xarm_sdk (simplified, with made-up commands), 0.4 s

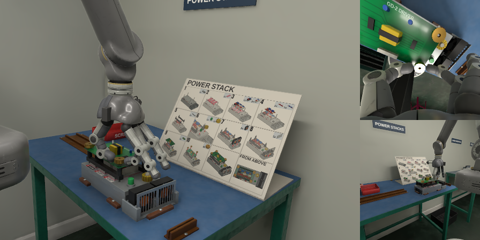R 386 -89 104, 0 0 -100, 17 -99 0, 28, tips 0 -28 158, 30 115 165, 0 24 160, -30 116 164. Base. Camera -133 -564 391, 84 49 -24, 52 -85 6
arm.set_servo_cartesian([385.9, -89.0, 104.2, -180.0, 0.0, 9.7])
arm.set_gripper_position(159)
arm.move_thumb(0.0, -27.5, 157.9)
arm.move_index(30.3, 114.6, 164.7)
arm.move_middle(0.0, 24.2, 159.7)
arm.move_ring(-30.3, 116.2, 164.2)
base.move(0.0, 0.0, 0.0)

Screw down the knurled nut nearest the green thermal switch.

arm.set_servo_cartesian([386.0, -88.5, 104.2, -180.0, 0.0, 41.3])
arm.set_gripper_position(117)
arm.move_thumb(0.0, -24.2, 157.9)
arm.move_index(30.3, 124.5, 157.0)
arm.move_middle(0.0, 18.5, 159.3)
arm.move_ring(-30.3, 124.2, 157.2)
base.move(0.2, 0.0, 0.0)
